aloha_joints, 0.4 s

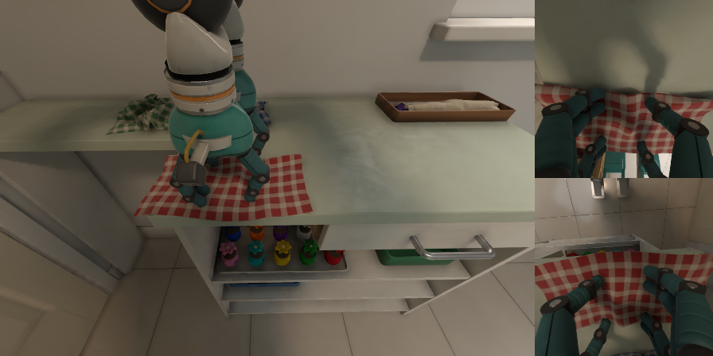R joints 105 17 -109 89 95 -53 1, 393 64 818, 6 3 -100, 0 100 3, 55, tips 0 -37 146, 12 35 147, -12 35 147. L joints 95 30 -104 75 -77 63 -31, 488 64 818, -6 2 -100, 0 -100 -2, 55, tips 0 38 146, 12 -34 147, -12 -34 147. Torso joints 486. Base. Head 0 44. Camera 190 0 1046, 72 0 -69, 0 -100 0
[1.659, 0.529, -1.812, 1.306, -1.342, 1.104, -0.534, 0.44, 0.000, 0.038, 0.146, 0.012, -0.034, 0.147, -0.012, -0.034, 0.147, 1.827, 0.293, -1.904, 1.556, 1.650, -0.918, 0.024, 0.43, 0.000, -0.037, 0.146, 0.012, 0.035, 0.147, -0.012, 0.035, 0.147, 0.486, 0.000, 0.000, 0.000, 0.001, 0.767]

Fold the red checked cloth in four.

[1.660, 0.525, -1.817, 1.304, -1.345, 1.109, -0.529, 0.19, 0.000, 0.020, 0.143, 0.012, -0.021, 0.145, -0.012, -0.021, 0.145, 1.826, 0.295, -1.906, 1.559, 1.646, -0.913, 0.026, 0.39, 0.000, -0.032, 0.145, 0.012, 0.031, 0.146, -0.012, 0.030, 0.146, 0.485, 0.000, 0.000, 0.000, 0.001, 0.767]
